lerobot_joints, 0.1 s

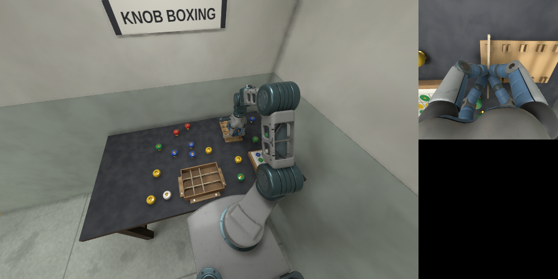R joints 62 -55 32 100 -1 48 46, 545 -197 65, 1 0 -100, 61 -79 0, 6, tips 0 -13 157, 13 0 156, 0 13 157, -13 0 157. Torso joints 573. Base. Camera 13 140 740, 61 -19 -77, -30 -95 0
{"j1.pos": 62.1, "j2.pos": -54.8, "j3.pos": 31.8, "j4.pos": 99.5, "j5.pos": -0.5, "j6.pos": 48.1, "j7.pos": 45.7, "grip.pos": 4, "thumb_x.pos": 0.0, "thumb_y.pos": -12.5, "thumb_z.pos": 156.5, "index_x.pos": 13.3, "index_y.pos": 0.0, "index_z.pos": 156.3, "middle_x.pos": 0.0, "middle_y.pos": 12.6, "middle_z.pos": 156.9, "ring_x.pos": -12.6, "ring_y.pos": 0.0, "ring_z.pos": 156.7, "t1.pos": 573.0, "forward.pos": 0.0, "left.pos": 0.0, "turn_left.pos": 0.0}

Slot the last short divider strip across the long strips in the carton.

{"j1.pos": 62.7, "j2.pos": -57.5, "j3.pos": 26.2, "j4.pos": 102.6, "j5.pos": -0.3, "j6.pos": 51.0, "j7.pos": 40.8, "grip.pos": 0, "thumb_x.pos": 0.0, "thumb_y.pos": -2.6, "thumb_z.pos": 150.6, "index_x.pos": -2.2, "index_y.pos": 0.0, "index_z.pos": 147.3, "middle_x.pos": 0.0, "middle_y.pos": -5.4, "middle_z.pos": 146.7, "ring_x.pos": 5.0, "ring_y.pos": 0.0, "ring_z.pos": 146.4, "t1.pos": 572.9, "forward.pos": -0.1, "left.pos": 0.0, "turn_left.pos": 0.0}
